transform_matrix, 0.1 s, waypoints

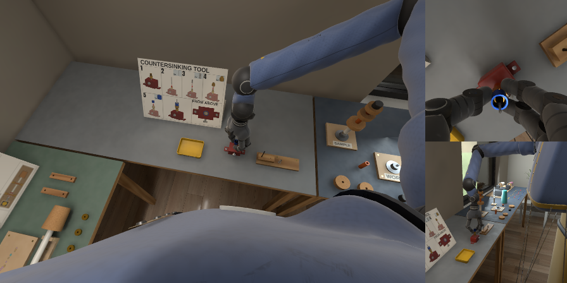R 534 -145 88, 0 -1 -100, -83 -56 0, 9, tips 0 -16 176, 15 16 177, -15 16 178. Camera 121 -11 915, 46 -3 -89, -7 -100 0
matrix: 0.561 -0.828 0.000 0.534 -0.828 -0.561 -0.006 -0.145 0.005 0.003 -1.000 0.088; gripper: 0.009; thumb: 0.000 -0.016 0.176; index: 0.015 0.016 0.177; middle: -0.015 0.016 0.178

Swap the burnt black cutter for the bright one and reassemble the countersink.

matrix: 0.858 -0.514 0.001 0.533 -0.514 -0.858 -0.004 -0.144 0.003 0.002 -1.000 0.088; gripper: 0.000; thumb: 0.000 -0.007 0.173; index: 0.015 0.010 0.176; middle: -0.015 0.009 0.176
